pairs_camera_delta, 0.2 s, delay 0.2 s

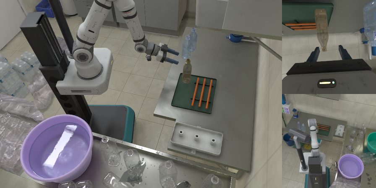R 211 -214 1377, 93 30 19, 13 -79 60, 66. Camera 1892, -8 -62 -78

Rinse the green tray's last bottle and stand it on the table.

position x=+9 y=+24 z=+1 rotation rx=+0.0 ry=+3.4 rz=+6.3
